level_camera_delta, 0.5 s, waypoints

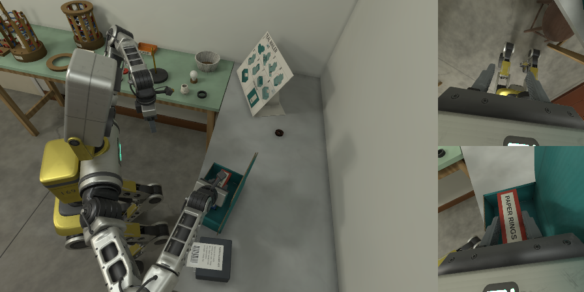R 55 791 431, 33 67 67, 90 1 -45, 44. L -219 705 651, 0 100 0, 29 0 -96, 63. Base. Camera 907, 6 79 61, 100 -7 0

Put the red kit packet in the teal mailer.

R500536499499501501498 L500500500 B500500500
